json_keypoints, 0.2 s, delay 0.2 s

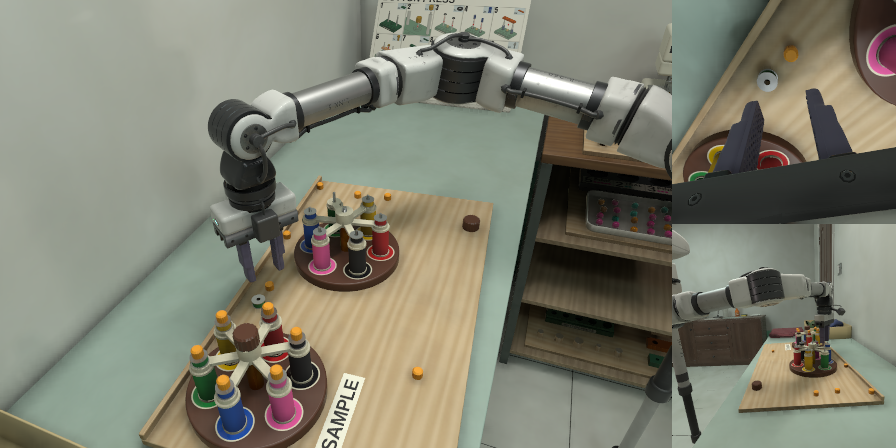R 786 280 84, 0 1 -100, -52 -86 -1, 37. Base. Camera 406 742 576, 39 -71 -58, -89 -45 -5
{"arm": {"points": [786.1, 279.0, 204.3, 800.1, 304.4, 84.5, 770.9, 255.7, 84.2]}, "base": [0.0, 0.0, 0.000]}

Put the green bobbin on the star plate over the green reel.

{"arm": {"points": [797.8, 291.3, 177.0, 813.6, 316.5, 57.3, 783.2, 268.5, 56.7]}, "base": [0.2, 0.1, 0.000]}
